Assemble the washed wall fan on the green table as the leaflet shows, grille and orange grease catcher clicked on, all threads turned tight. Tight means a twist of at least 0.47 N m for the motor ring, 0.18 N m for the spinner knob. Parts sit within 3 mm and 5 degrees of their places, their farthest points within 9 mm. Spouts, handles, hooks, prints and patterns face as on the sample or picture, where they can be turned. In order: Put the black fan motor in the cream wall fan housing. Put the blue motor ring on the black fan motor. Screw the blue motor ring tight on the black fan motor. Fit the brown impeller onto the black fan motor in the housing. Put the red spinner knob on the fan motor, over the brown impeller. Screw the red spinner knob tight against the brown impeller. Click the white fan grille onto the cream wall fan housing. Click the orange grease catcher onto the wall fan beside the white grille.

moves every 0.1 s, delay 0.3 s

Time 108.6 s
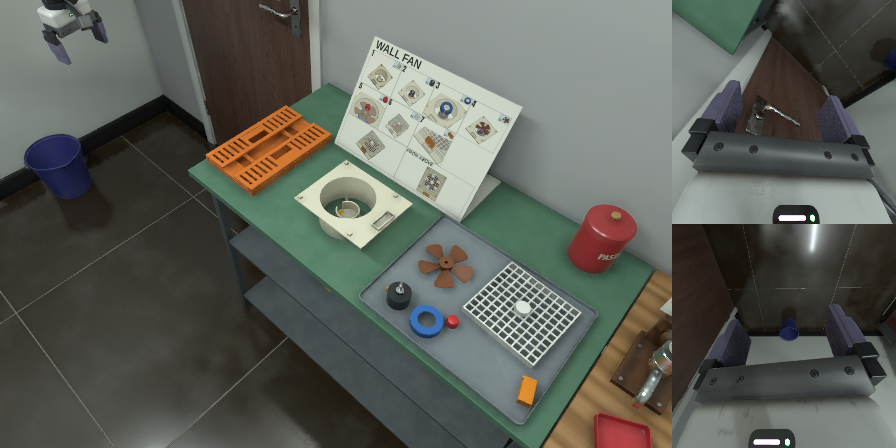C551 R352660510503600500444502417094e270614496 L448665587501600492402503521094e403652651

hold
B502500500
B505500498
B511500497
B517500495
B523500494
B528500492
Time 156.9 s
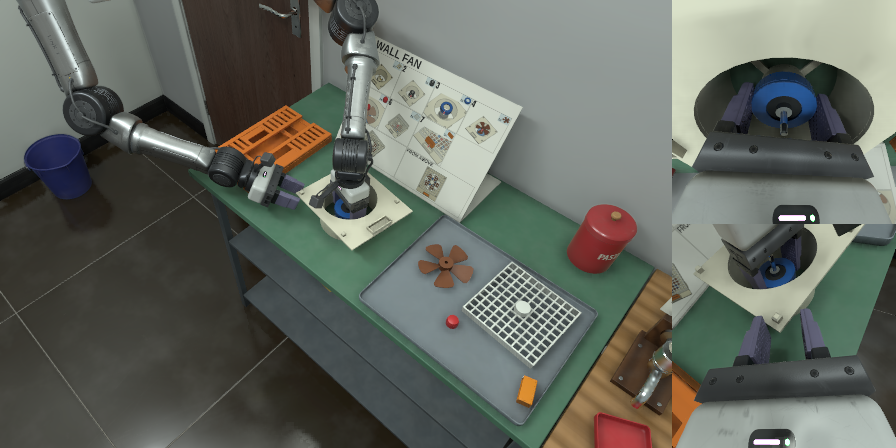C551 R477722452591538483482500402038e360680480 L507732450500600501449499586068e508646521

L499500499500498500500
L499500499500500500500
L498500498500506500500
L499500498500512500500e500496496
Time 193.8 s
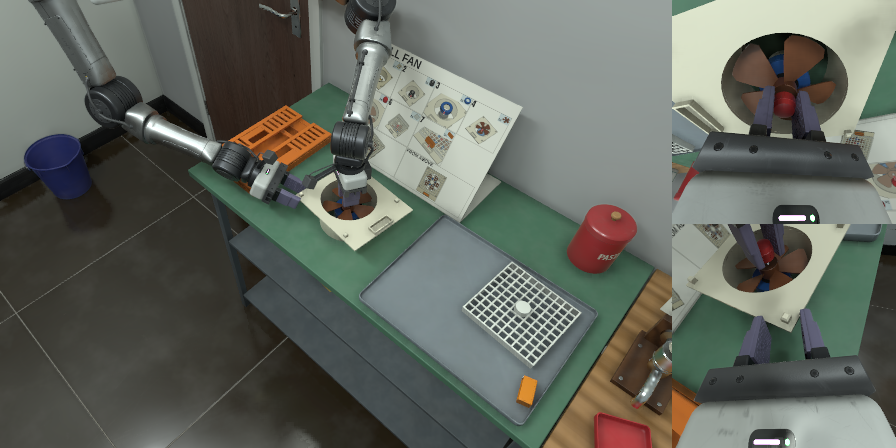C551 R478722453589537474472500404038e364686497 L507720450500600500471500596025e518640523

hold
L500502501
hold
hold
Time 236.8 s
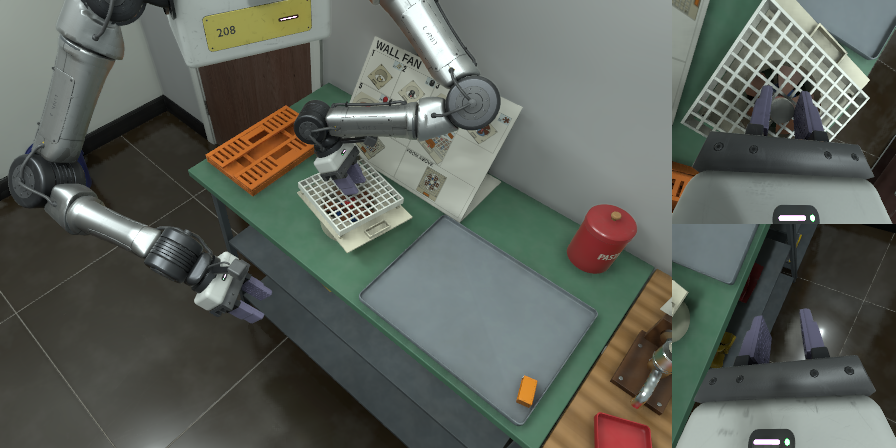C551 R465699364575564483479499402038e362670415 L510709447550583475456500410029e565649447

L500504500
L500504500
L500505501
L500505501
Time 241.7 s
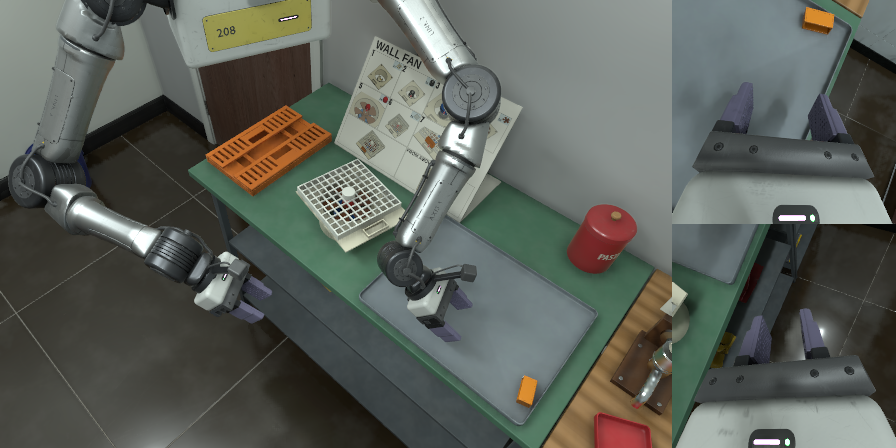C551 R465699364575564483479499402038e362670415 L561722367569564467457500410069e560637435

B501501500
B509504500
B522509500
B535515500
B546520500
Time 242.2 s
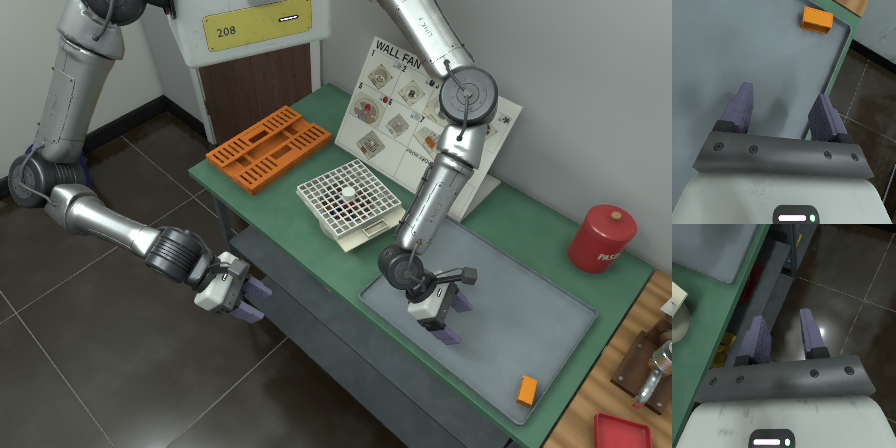C551 R466699364575564483479499402038e362670415 L561723367569564467457499410069e559638435

B551523500
B552523500
B547520500
B538516499
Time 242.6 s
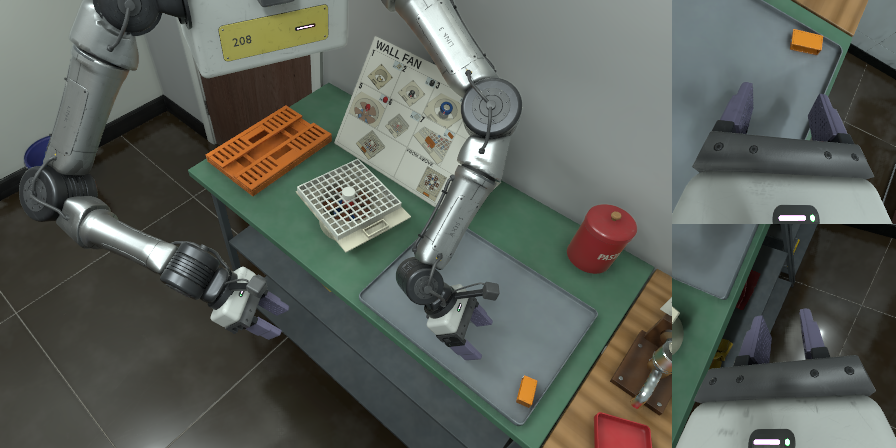C551 R476699354575564483479499402038e372670405 L572723357569564467457499410069e570638425

B525511499
B511505500
hold
hold
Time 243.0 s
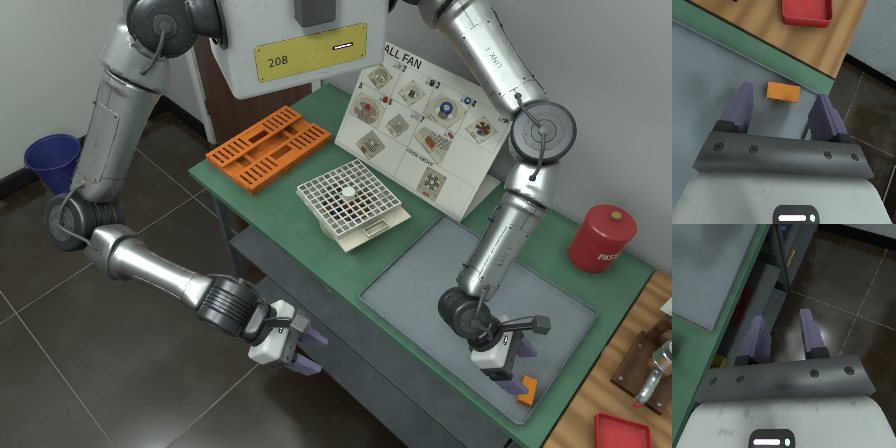C551 R493699338575564483479499402038e389670389 L589722341569564467457499410069e586638409

hold
hold
hold
hold
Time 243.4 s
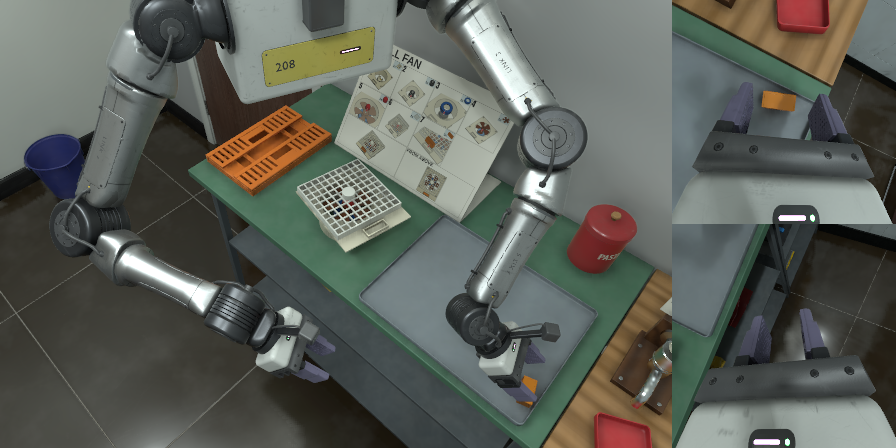C551 R494700336575564483479499402038e391670387 L590723339569565467457500410069e588638407

hold
L501499501
hold
hold
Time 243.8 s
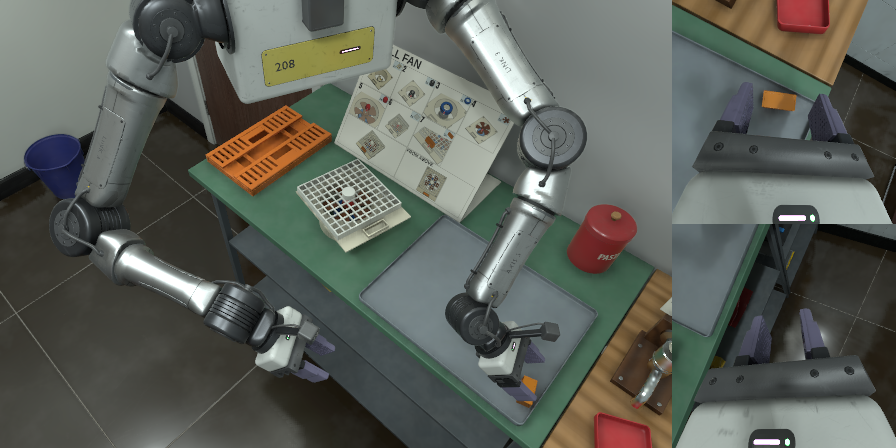C551 R495699336575564483479499402038e391670387 L590723339569564467457500410069e588638407

hold
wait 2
L504506498
L507513496500500499497
L507517497
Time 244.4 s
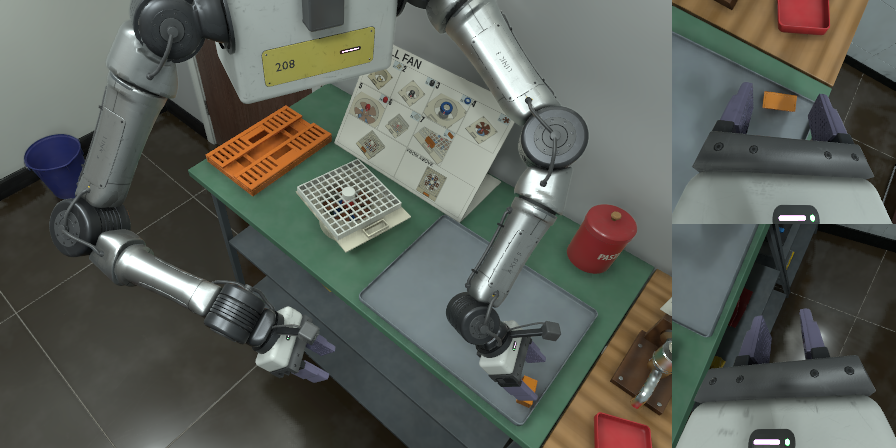C551 R495699336575564483479499402038e391670387 L591722340569564467457499410069e589638408

L504519498500500500500
L503517498500500500490
L501512499
L499506500
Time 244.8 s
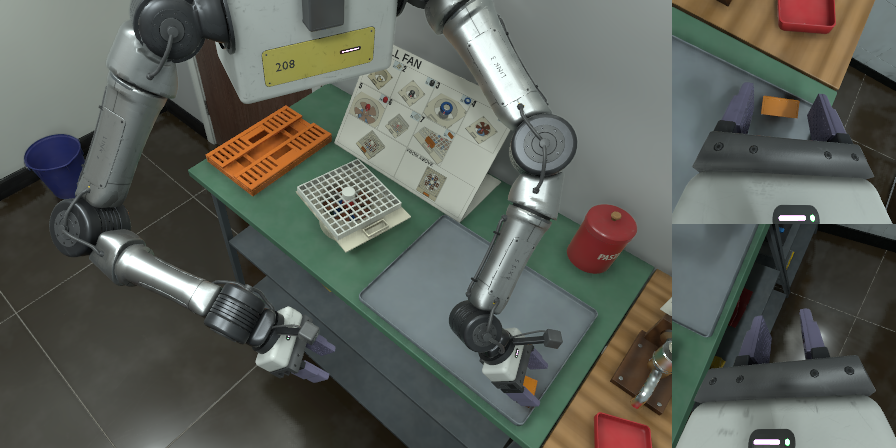C551 R495699336575564483479499402038e391670387 L593728338569564467457500410066e586641408

hold
hold
L500500500500500500491
hold
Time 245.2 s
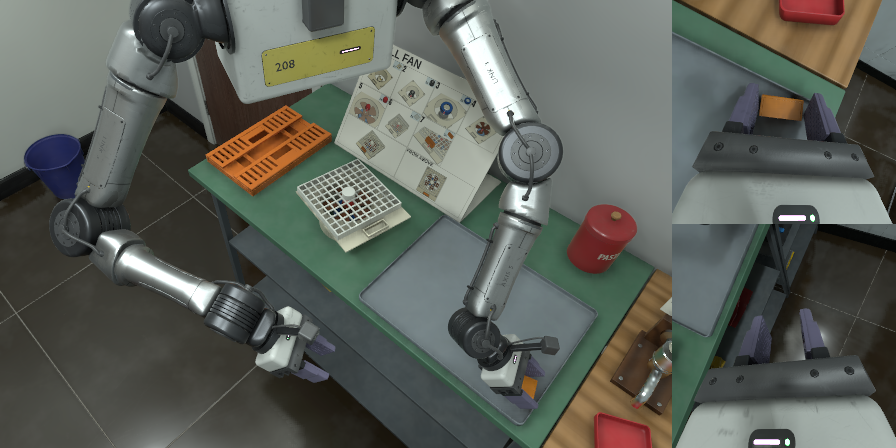C551 R495699336575564483479499402038e391670387 L593733338570564467457500410058e582646408

L500500500
hold
L500500500500500500496
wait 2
R507499508500498499496 L500488500
R516499518500497497488 L501475501501500503500
R527498529500495496500 L505467508505498512500
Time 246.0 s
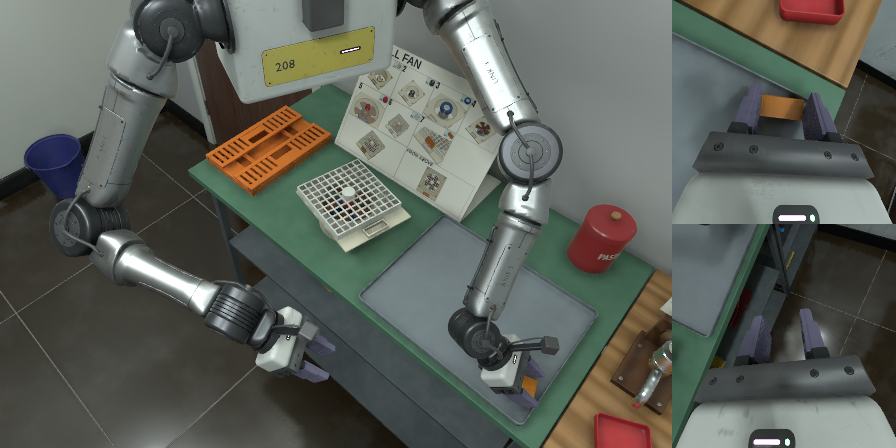C551 R495699336575564483479499402038e391670387 L593733338570564467457500410052e582646408

R535498536500493495480 L507465516510496522500e547460514
R539497541500492494500 L507468522513495531500e549462522
R540497544500492494489 L506472525515495537500e545470528
R540497546500492494500 L505473527515495539500
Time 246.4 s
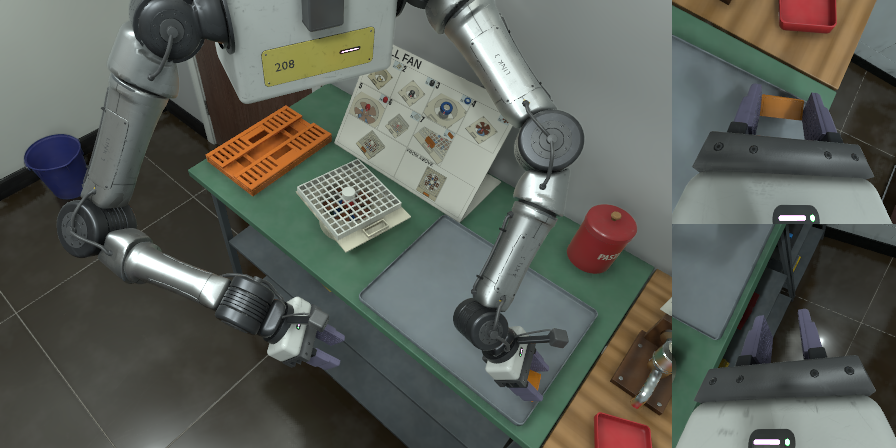C551 R501699343578562487483500401030e394673389 L594724339565570470458499409052e591638409

R539497545500492493496 L504472527515494539500
R536497540499493494500 L504471526514494540500
R531498534499494495495 L504470525512495541500
R523498526500495496500 L505469525511495540500
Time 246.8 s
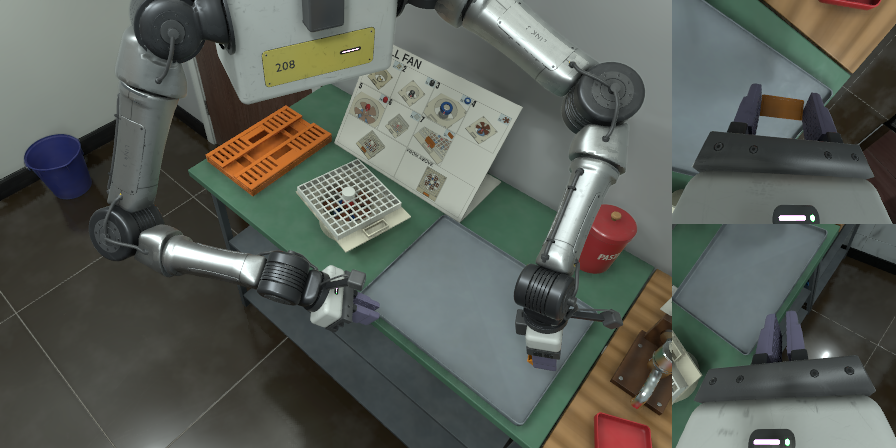C551 R518698362584555496495501400010e404680394 L596711350524597491465499406052e610625420

R515499517500496498500 L504470523510495537500
R507499508500498499500 L502476517508496530500
L502483512505497521500
L501491506503498511500
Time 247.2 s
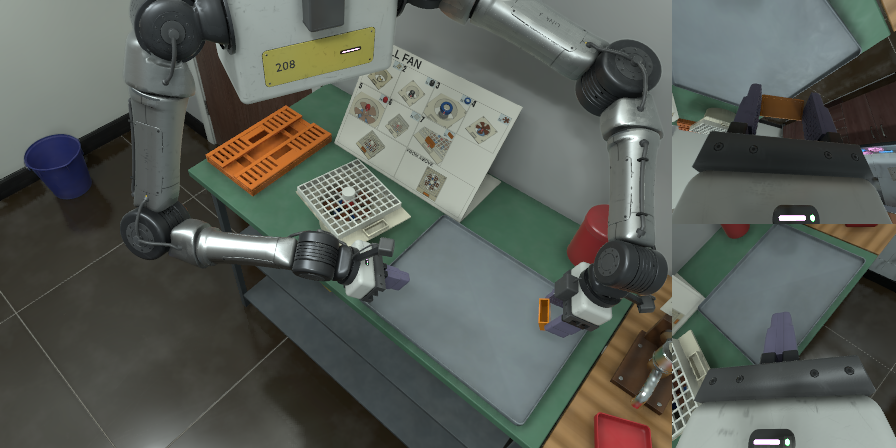C551 R532697377588548504504500400000e414685399 L598698361466594509473499404052e619624432

L501498502
hold
hold
hold
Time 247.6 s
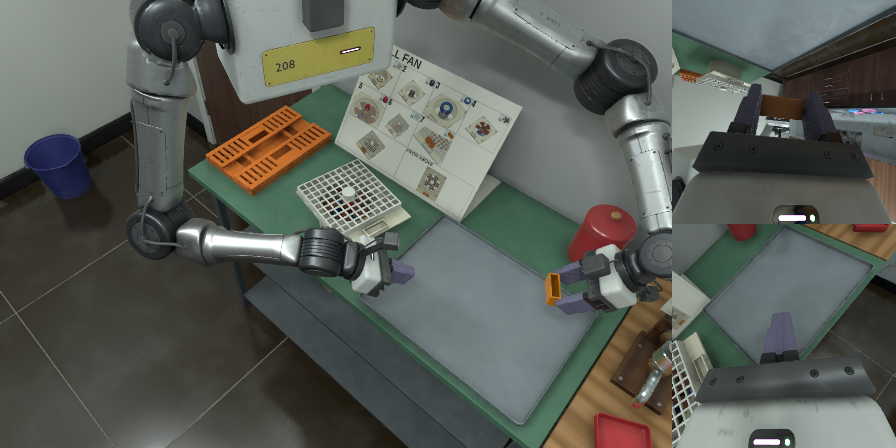C551 R534696379588547505506500400000e415686399 L599690366438577514478499402052e620627437

hold
B498499500
B492497500
B485493500
B477489500
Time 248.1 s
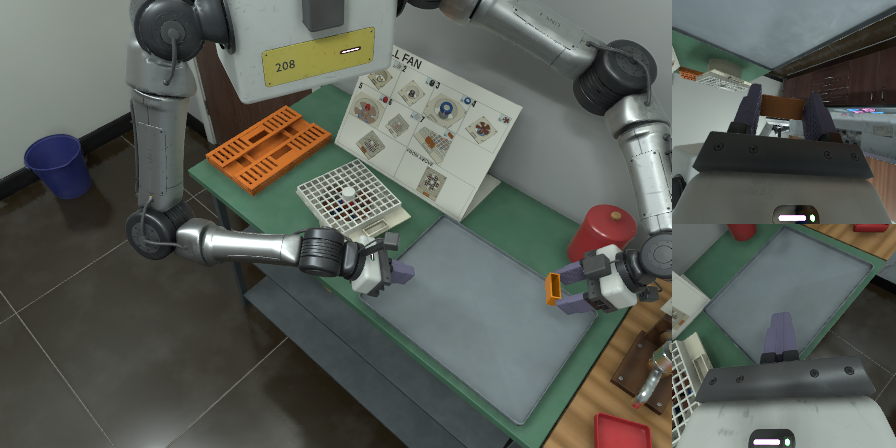C551 R534696379588547505506500400000e415686400 L599690366438577514478500402052e620627436

B469487500
B461484500
B455480500
B450478500
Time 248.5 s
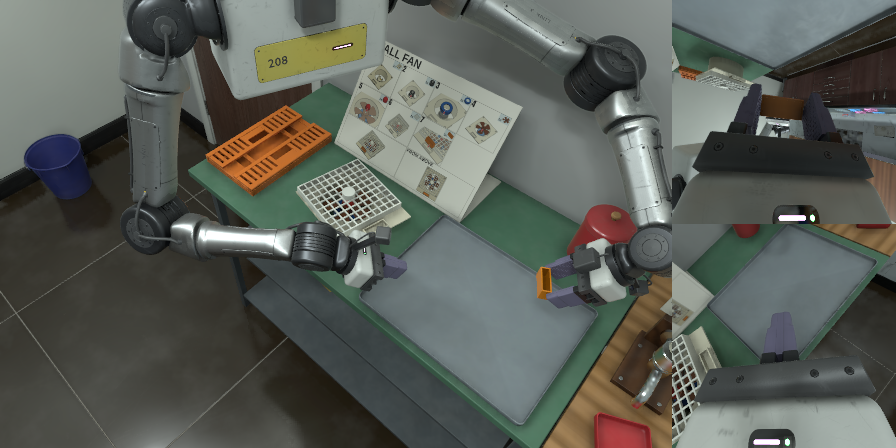C551 R527696384588547505506500400000e407686406 L593690371438577514478500402052e612627443

B445477500
B441475500
B438473500
B437472500
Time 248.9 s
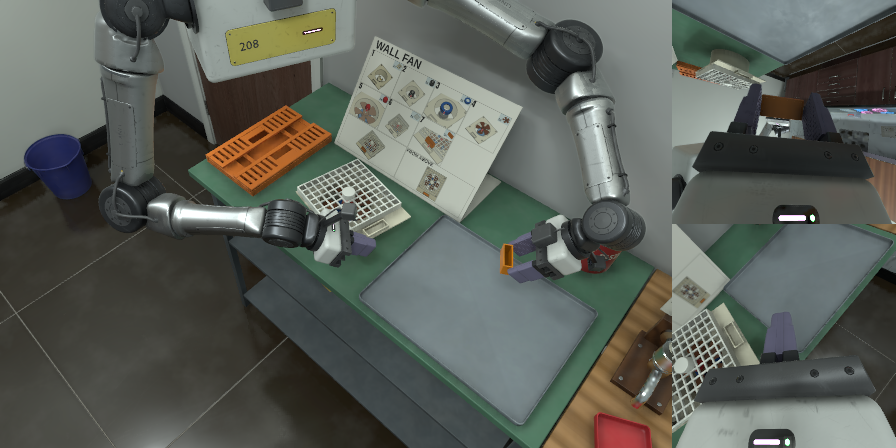C551 R514696397588547505506500400000e395686418 L580690384438577514478500402052e600627455

B437472500
B436472500
B437473500
B439474500
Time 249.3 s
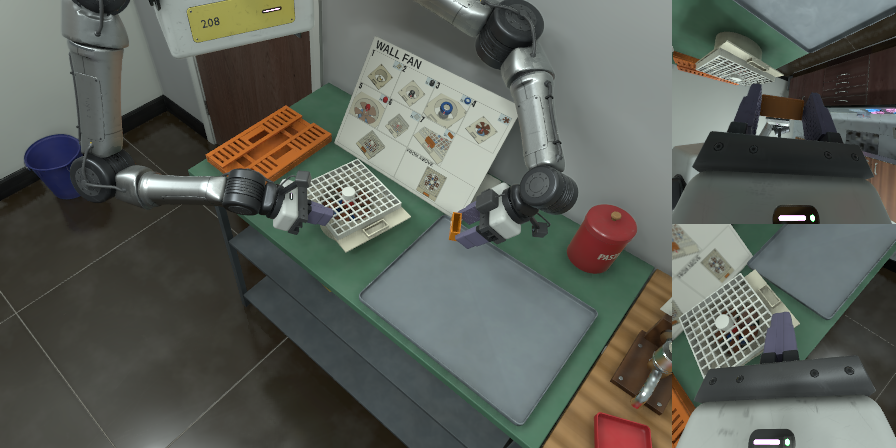C551 R490696420588547505506500400000e369686443 L556690407438577514478500402052e574627480

B443475500
B447477500
B452479500
B458481500
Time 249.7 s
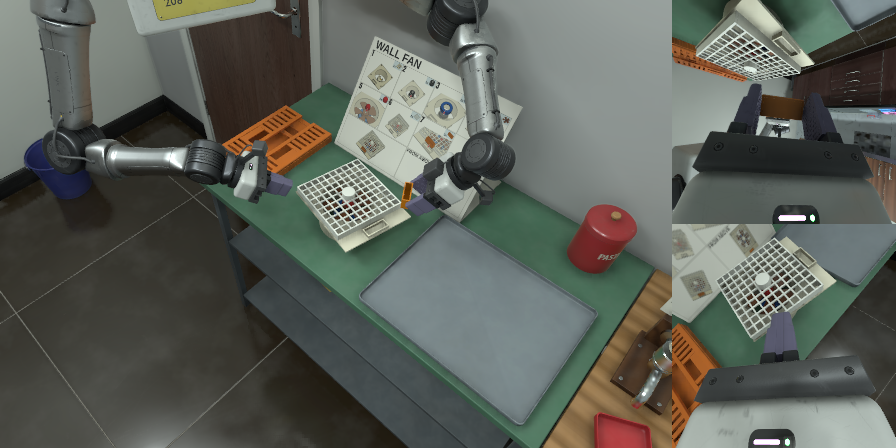C551 R471697438588547505506500400000e353686458 L537690425438577514478500402052e558627495

B464485500
B471488500
B479491500
B487494500
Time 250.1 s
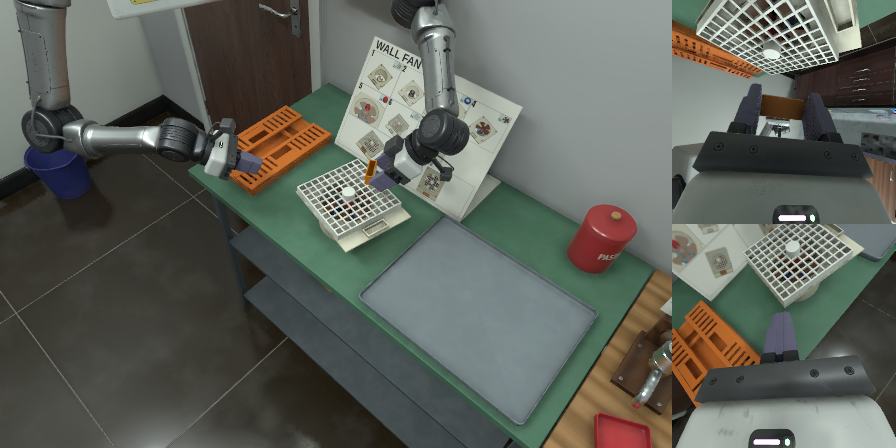C551 R454696454588547505506500400000e336686474 L520690441438577514478500402052e540627511

hold
L501499499
hold
hold
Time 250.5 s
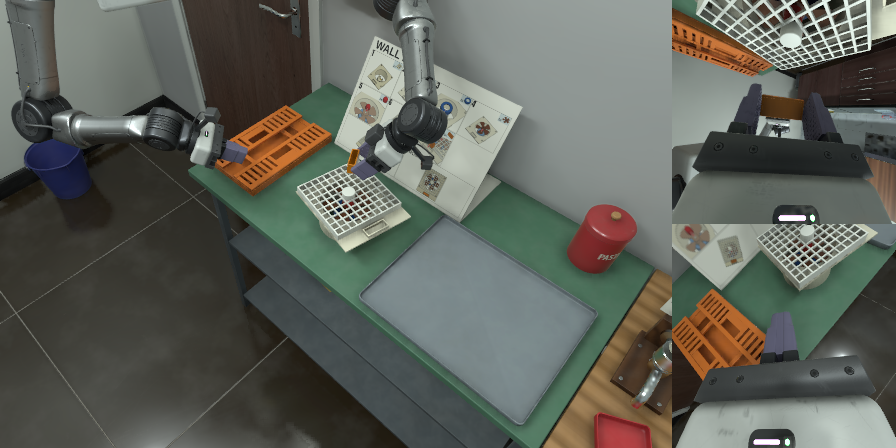C551 R446697461588547505506500400000e328686481 L512691448438577514478500402052e533627518

hold
hold
hold
hold
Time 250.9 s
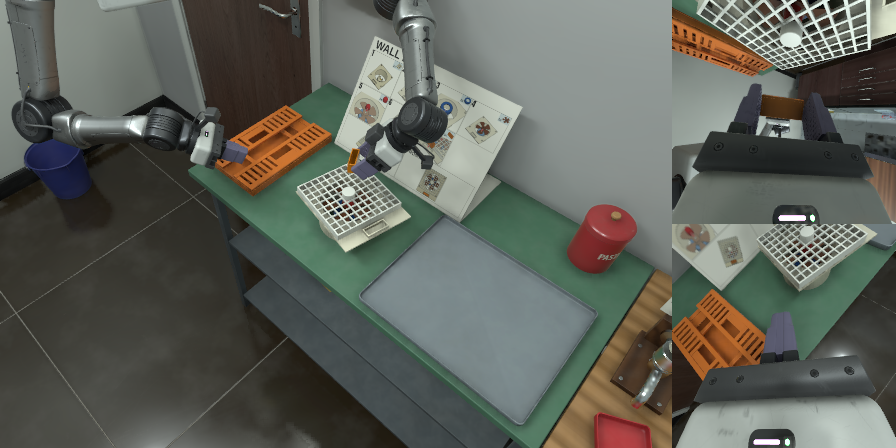C551 R446696461588547505506500400000e328686481 L512690448438577514478500402052e533627518

hold
hold
L500509500
L499518500
L498523500
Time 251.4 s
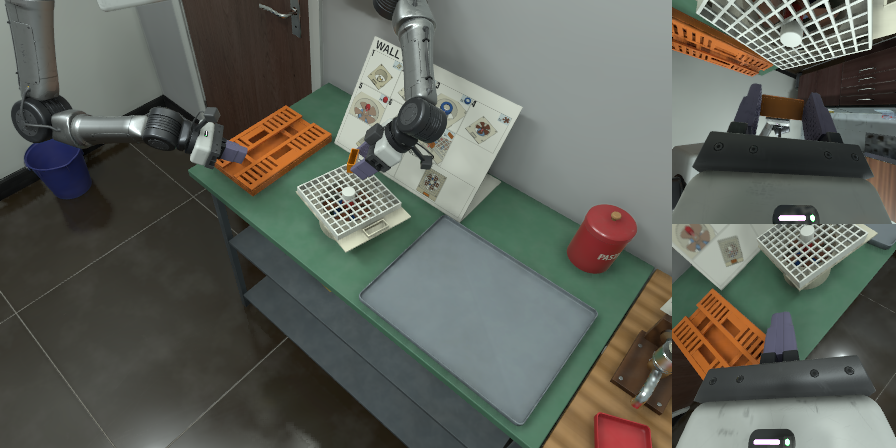C551 R446696461588547505506500400000e328686481 L512690448438577514478500402052e533627518

L499523499
L500523499500501499500
L499523500
L499522500
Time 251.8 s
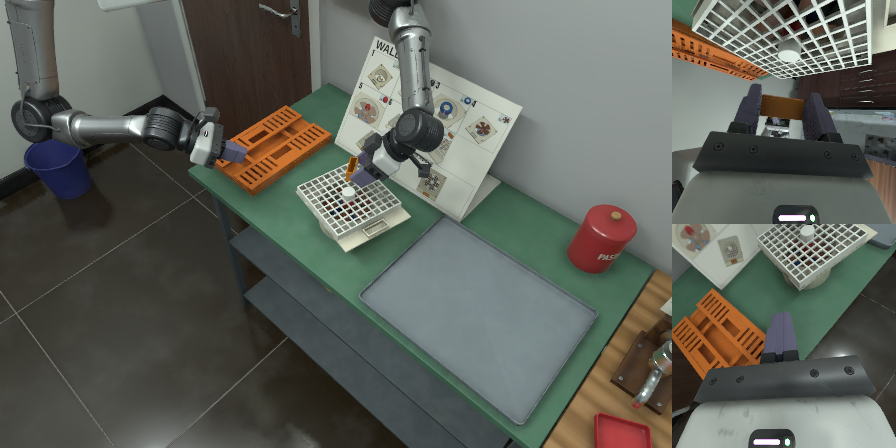C551 R446696461588547505506500400000e328686481 L512698448438577514478500402052e531630517

L500520500
L500515499
L500510499500500500510
L500505500500500500508
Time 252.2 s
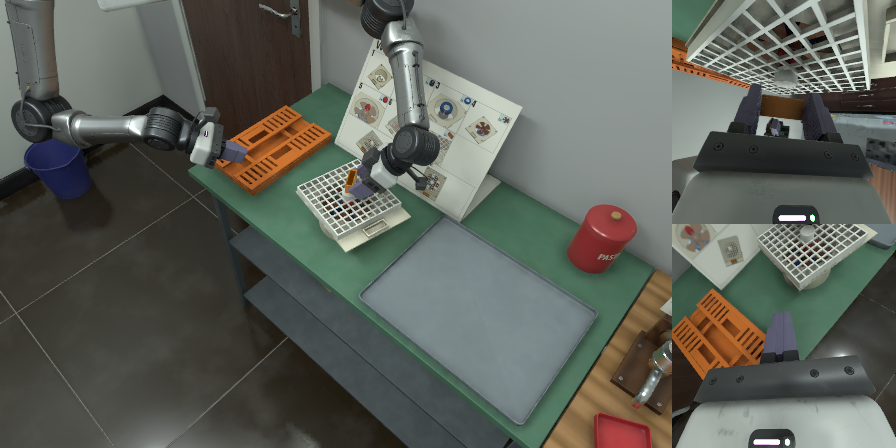C551 R446696461588547505506500400000e328686481 L511708448438577515477500403052e526636514

hold
hold
L500500500499500499500
L499499500498500493500e509489505
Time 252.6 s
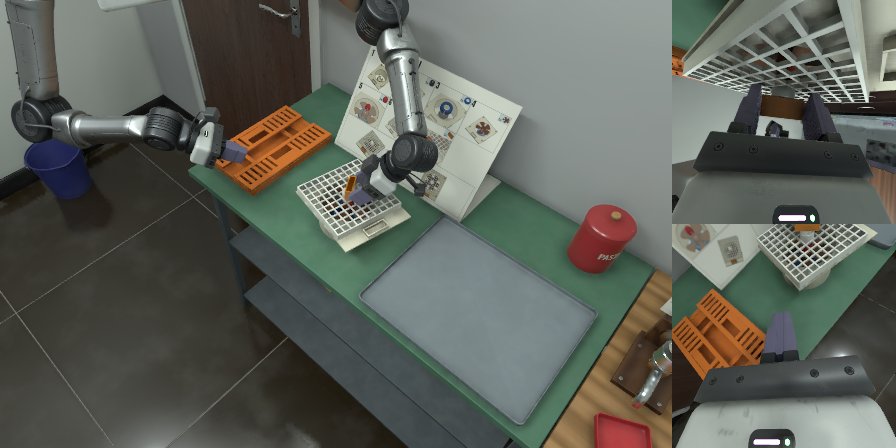C551 R446696461588547505506500400000e328686481 L511711448438577515477500403060e524639512

L499498500497500487505
L500498500497500484500
L500498500496500483507
L500497500496500482500
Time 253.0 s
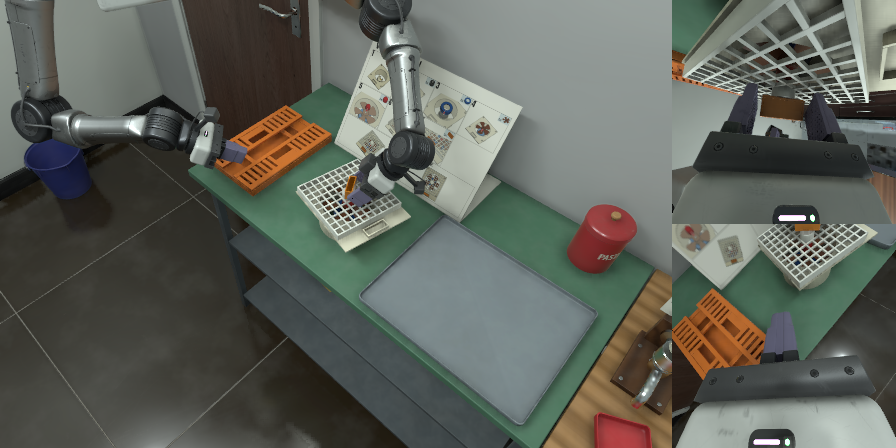C551 R446696461588547505506500400000e328686481 L511711448446583512477500403060e527635514

L500497500496500482508
L500497500496500483500
L499497500496500483500
L500498500496500483500
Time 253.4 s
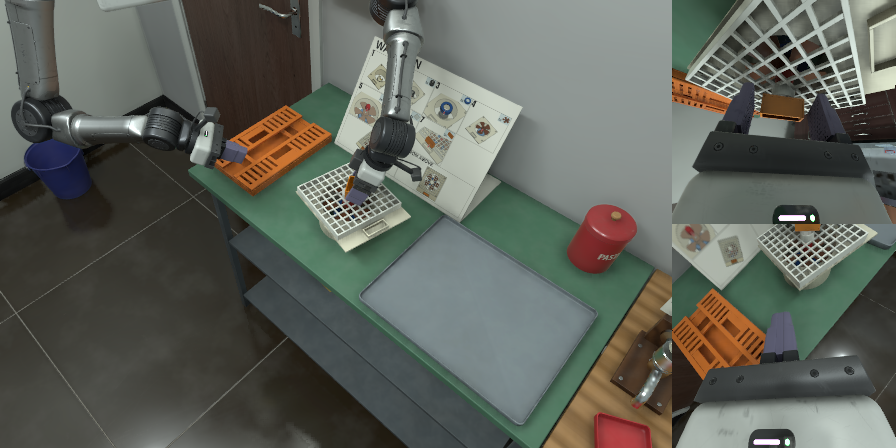C551 R446696461588547505506500400000e328686481 L511710448467594508477500403068e531630517

L500498500496499483500
L500499500496499482500
L500499500496500482500
L499499500496500483500e497493491
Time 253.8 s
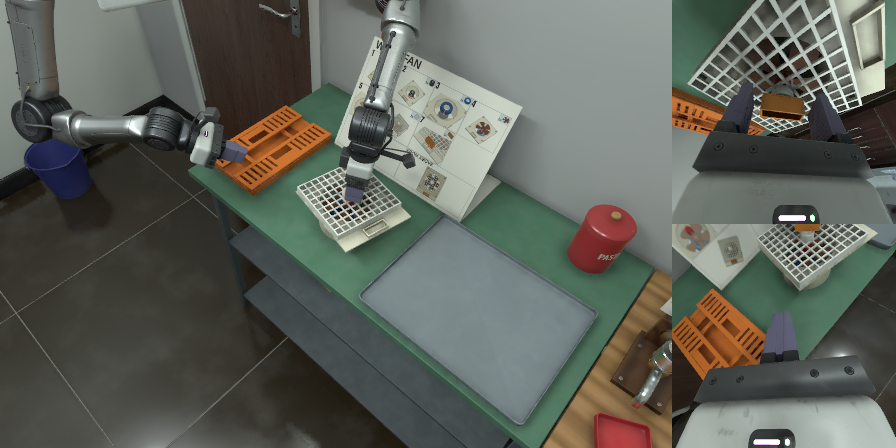C551 R446696461588547505506500400000e328686481 L511709448495600501478500403068e533624517

L500498500496500483500
L500498500497500482500
L499498500497500483500
L499499500497500485500
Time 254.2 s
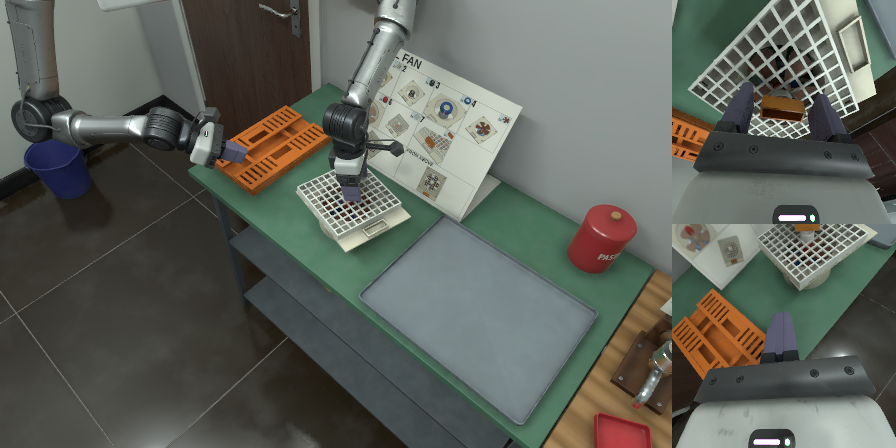C551 R446696461588547505506500400000e328686481 L511708448518598495478500402068e532622515

L500499500497500488500
L500499500498500493500
L499499500499500497500
hold
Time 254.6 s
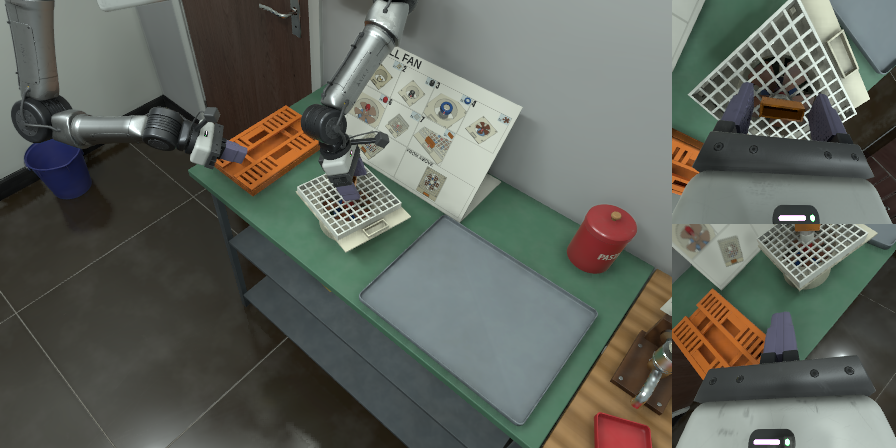C551 R446696461588547505506500400000e328686481 L511708448541591491478500402068e530622510

hold
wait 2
L501501500500500499500
hold
hold
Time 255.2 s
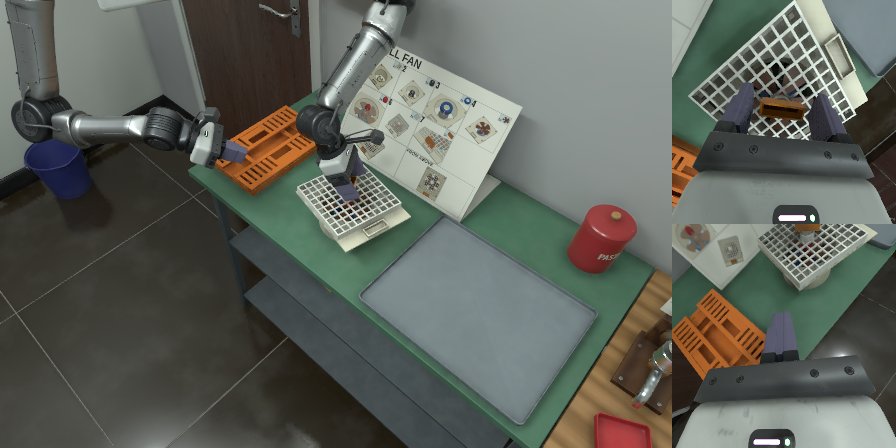C551 R446696461588547505506500400000e328686481 L511707448545589490478500402068e529622509

hold
L501500500500500500493
L502500500500501500477
hold
hold
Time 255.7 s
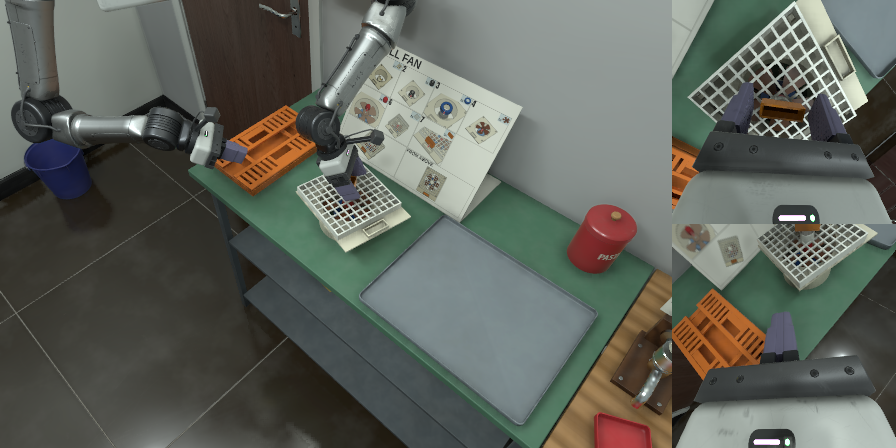C551 R446696461588547505506500400000e328686481 L511708448546588489478500402068e529622509

hold
hold
hold
hold
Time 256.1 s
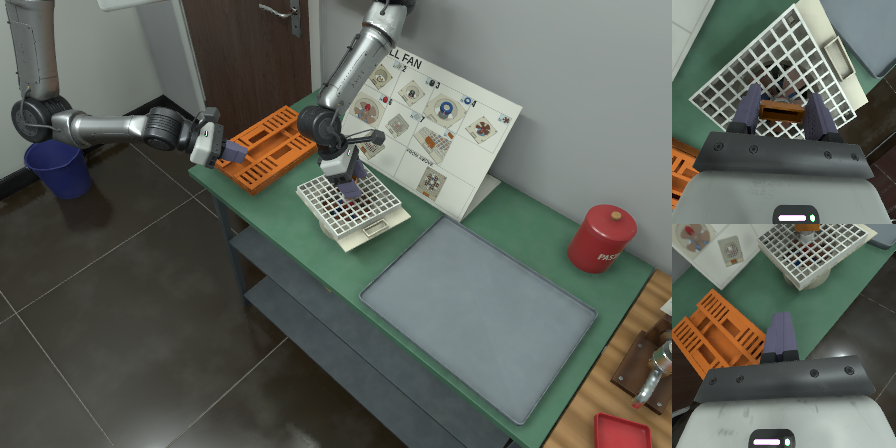C551 R446696461588547505506500400000e328686481 L511708448546588489477500403052e529622509

L500500500500500500493
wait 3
L500500500500500500504
hold
hold
L503493494500505500500
L507488487500511500500
L513489478500519500500
L517494470500526500500
L518496466500529500500e500491497
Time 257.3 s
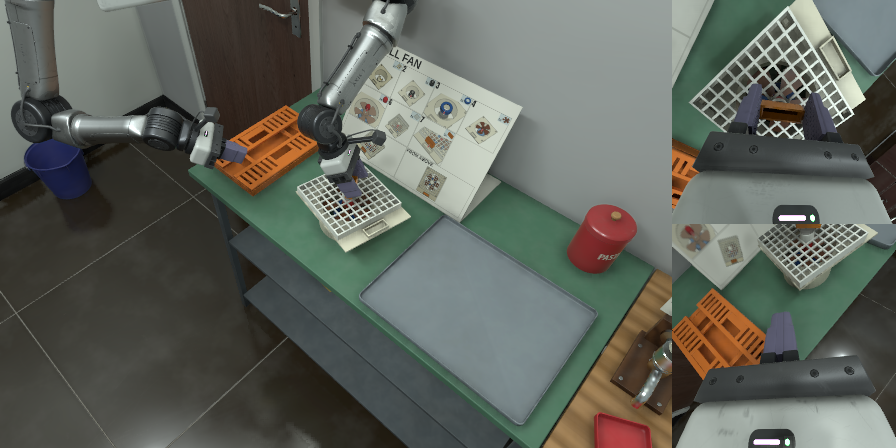C551 R446696461588547505506500400000e328686481 L513705445545588486469500405051e529620509

L518497466499529500500e499491495
L517501467499528500500
L515507471500526500500
L509511482500517500500
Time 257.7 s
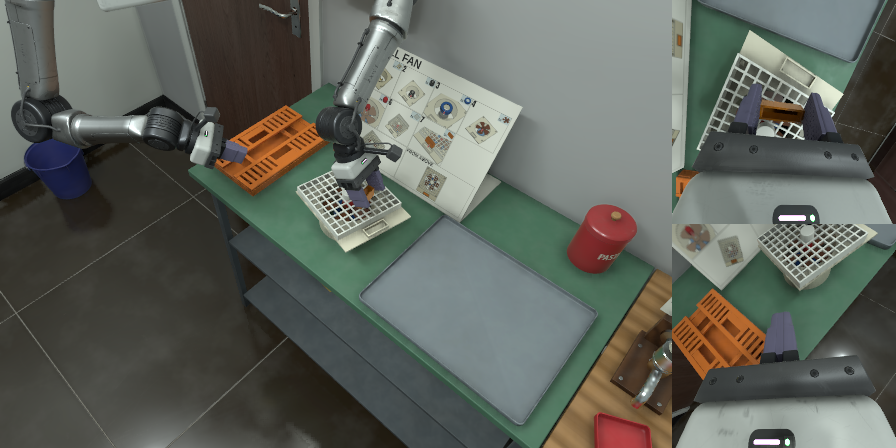C551 R446696461588547505506500400000e328686481 L519703433537588471438500421051e530617509

L503513493500507500500
L500510498
L500505500
L500502500
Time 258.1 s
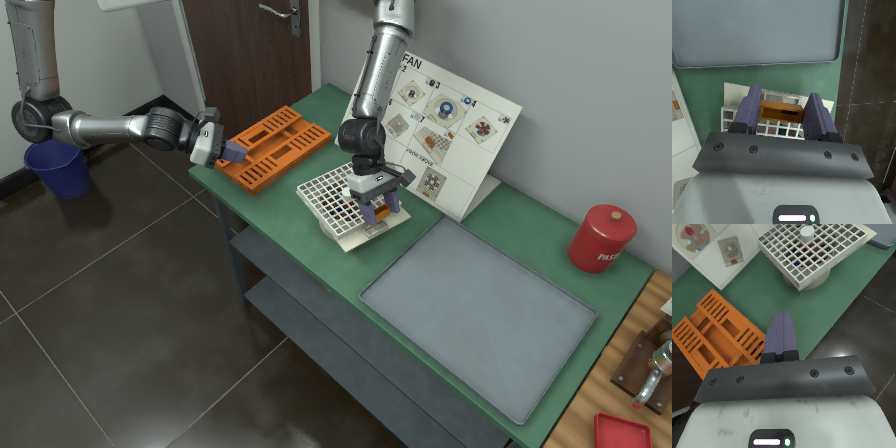C551 R446696461588547505506500400000e328686481 L524707423527588461417500444051e528617506

hold
hold
hold
hold
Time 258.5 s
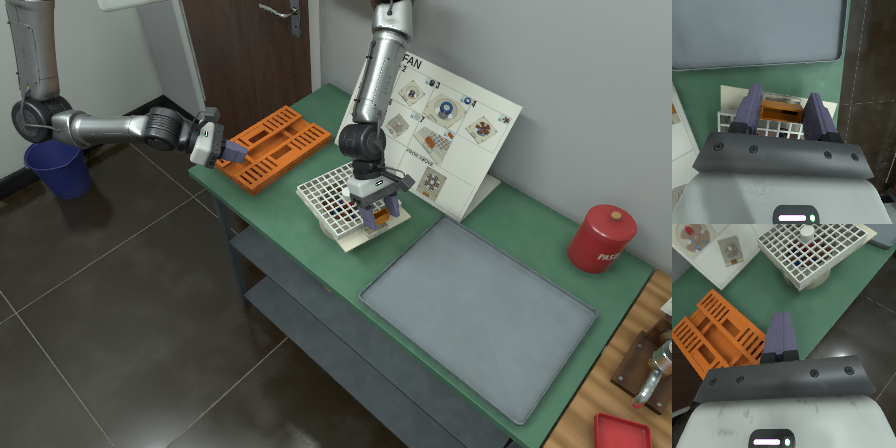C551 R446696461588547505506500400000e328686481 L525709423527588461417500444051e527619505

R511502501
R523504501 L500501500
R538506502 L501501500
R547508502 L500501499499500500500
R554509503 L500501499
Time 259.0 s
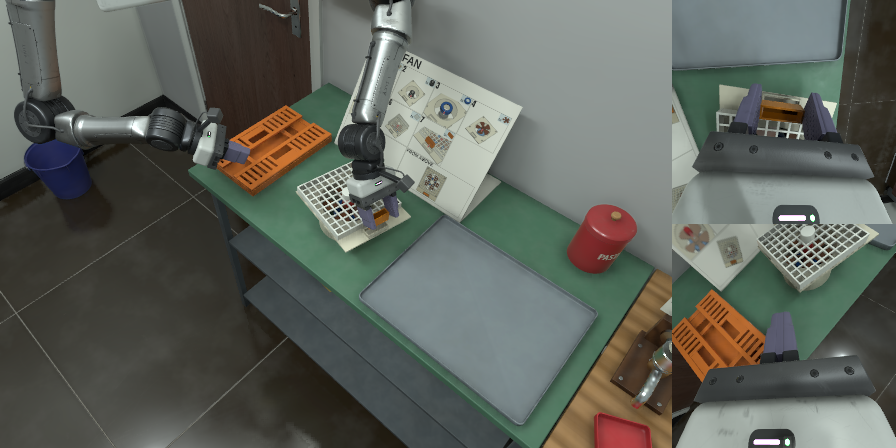C551 R449697461588547505506500400000e329686481 L524709423526588461417500444051e527619505

R556510503 L500501500
R558510503 L500501500
R557511503 L500502500
R551512503
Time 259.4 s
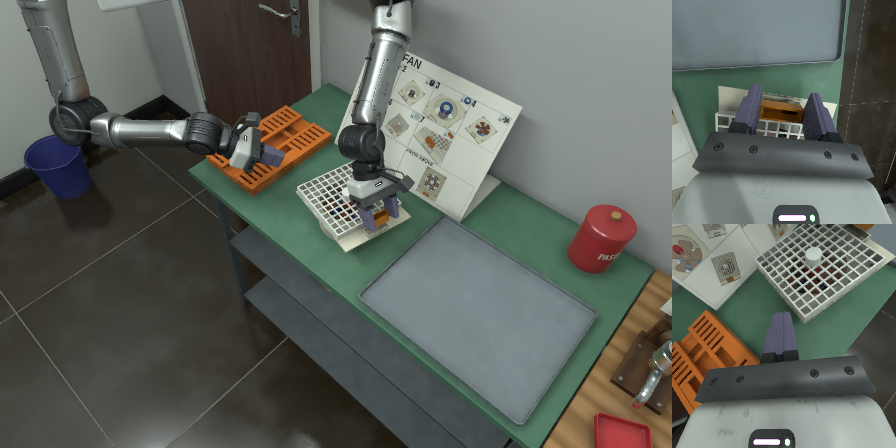C551 R470701462588547505506500400000e348688482 L524709423527588460417500444051e526620505

R541513503 L499501500
R527515502
R514515500 L499501500
R504512499 L499502500500500501500
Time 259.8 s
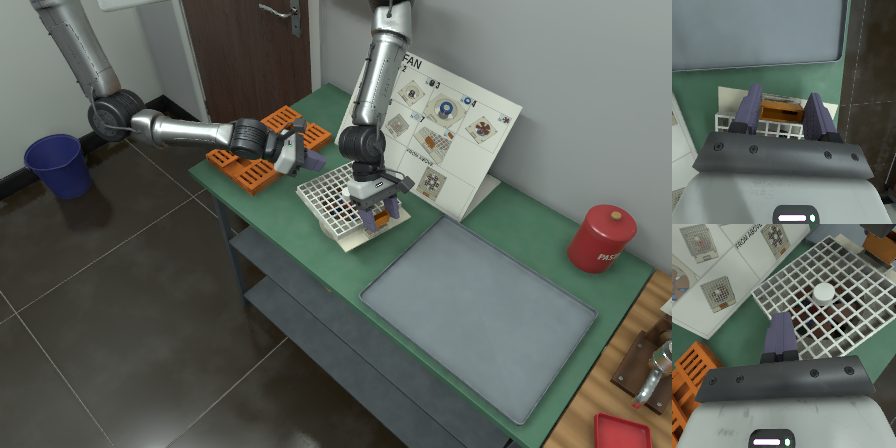C551 R495706463588547506506500400000e376683482 L524710423527588460417500444051e526620505

R501508500
R500505500
R500503500 L500501500
hold
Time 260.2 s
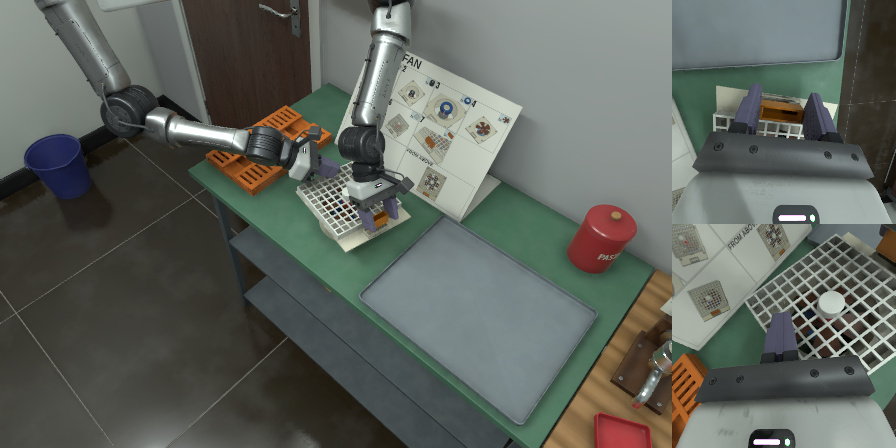C551 R499711463588547505506500400000e380681482 L524711423526588460417499444051e526621505

hold
hold
hold
hold
L500501500502500502500
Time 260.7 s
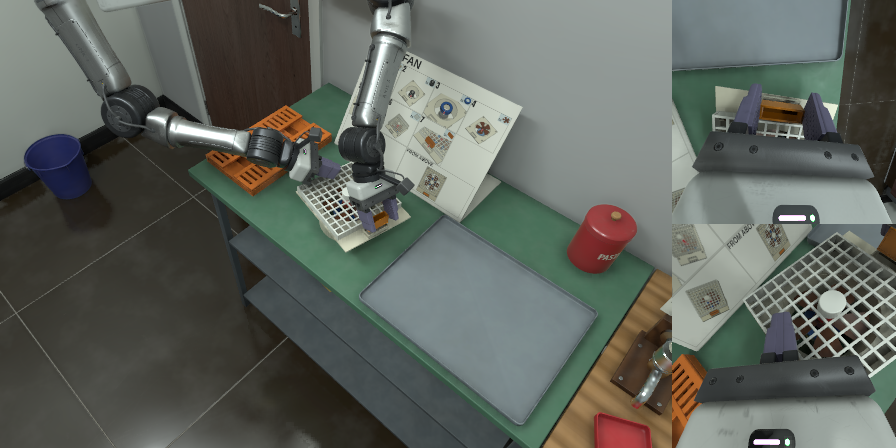C551 R500712463588546505506500400000e380681482 L524711423526588460417499444051e526621505

L501502500505500507500
L501502499507500510500
R499504500 L501501499508500512500
L500502499508500512500
L500502499507500511500
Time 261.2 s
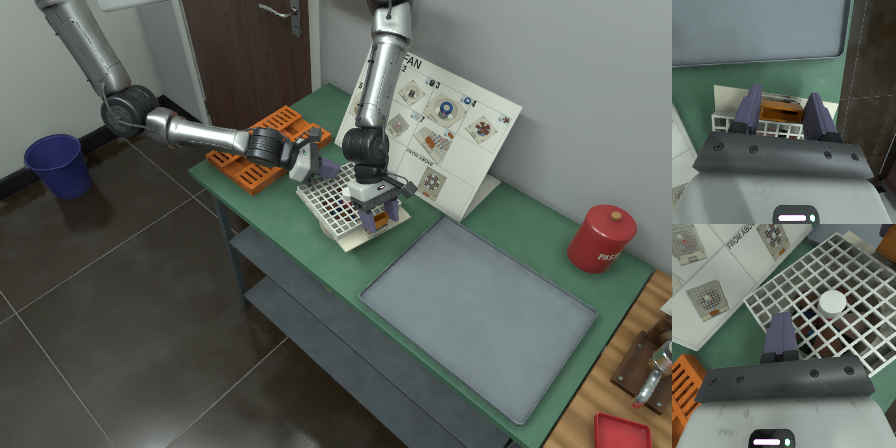C551 R499712463588546505506500400000e380681482 L524711423520591465417496444051e526621504

L500503499505500507500
L500504500
L500504500
L501502501499500498500
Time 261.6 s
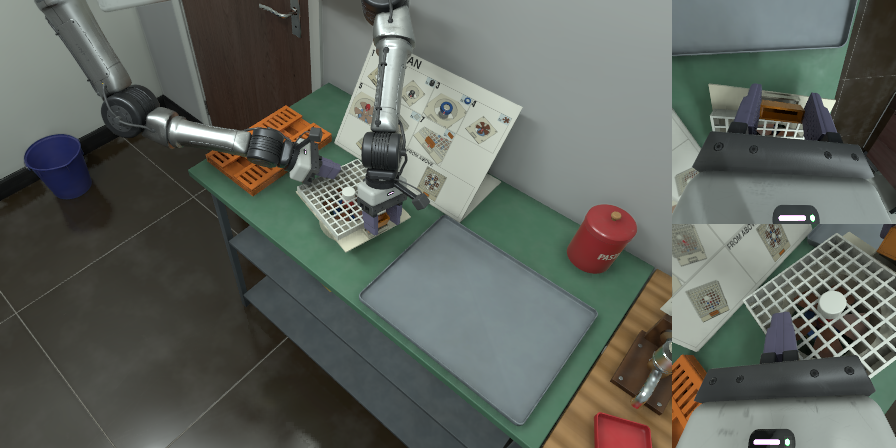C551 R500712463589546505506500400000e380681482 L525712422505597475419489443051e524623503

L501501501497500496500
L501500501496500495500
L501500501495500493500e503492501
L500500501493500490500
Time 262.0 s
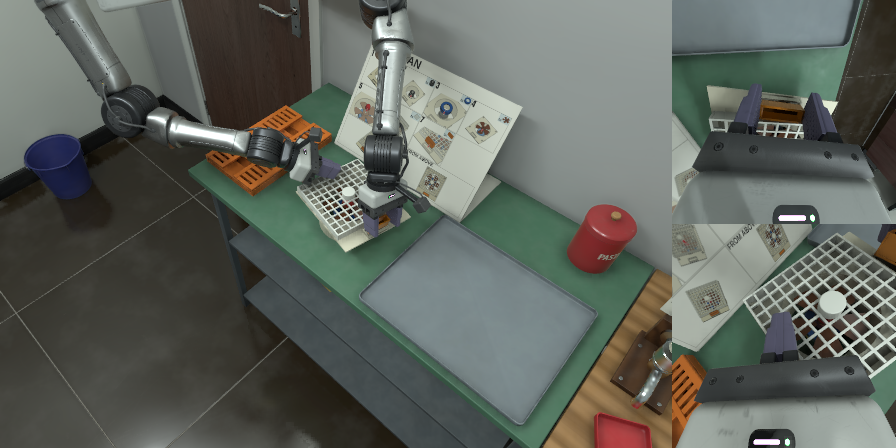C551 R500712463589546505506500400000e380681482 L525713422506596474418490443051e523624503

L499500501492500489500
L499501501492500489500
L499501501494500492500
L499503500497500496500
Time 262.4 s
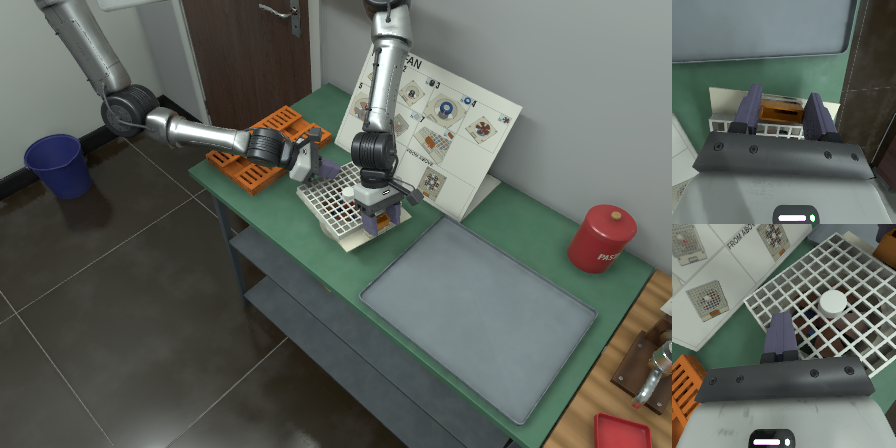C551 R500712463589546505506500400000e380681482 L525714422517593466417495444051e524622503

L499504500
L499505500
L499506501
L499508501
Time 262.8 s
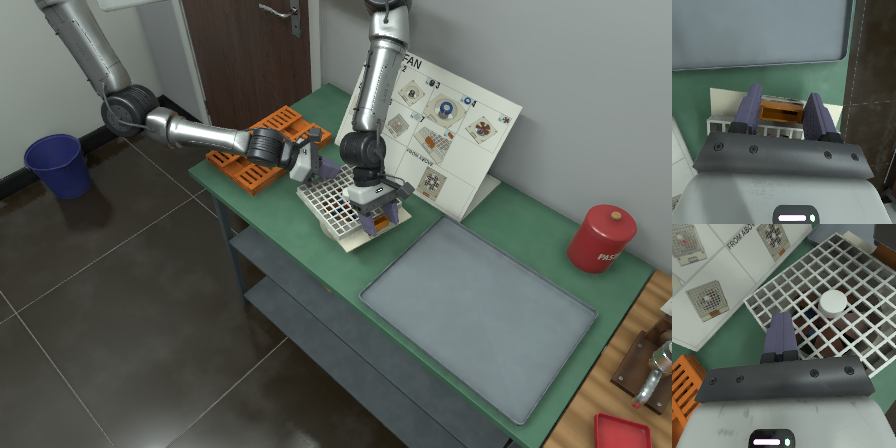C551 R500712463589546505506500400000e380681482 L525714423526588460417499444051e525622503

L499510501
L499512501
L498515502
L498517502
